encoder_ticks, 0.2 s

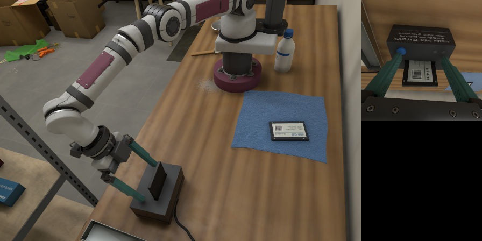R joints 22 72 34 -12 106 -153, 513 -108 85, -8 42 -90, -100 -7 5, 80. Camera 729 151 602, -59 -34 -73, -35 92 -15
2294,2867,2440,1907,3259,312,80

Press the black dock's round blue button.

2292,2878,2435,1908,3249,318,80
